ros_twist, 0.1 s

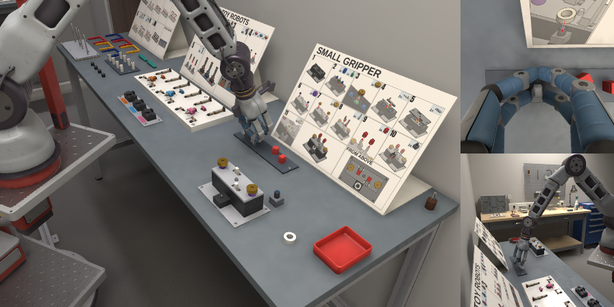R 714 429 41, 18 29 -94, 85 -53 0, 0, tips 18 -5 146, 18 7 146, -18 13 146, -18 -15 146. Camera 1030 -471 619, -34 75 -56, 91 41 0

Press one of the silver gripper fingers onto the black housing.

twist: {linear: {x: -0.001, y: 0.000, z: 0.055}, angular: {x: 0.00, y: 0.00, z: 0.00}}
gripper: {position: 0.000}
thumb: {thumb_x: 0.000, thumb_y: 0.000, thumb_z: 0.000}
index: {index_x: 0.000, index_y: 0.000, index_z: 0.000}
middle: {middle_x: 0.000, middle_y: -0.010, middle_z: -0.012}
ring: {ring_x: 0.000, ring_y: 0.010, ring_z: -0.002}
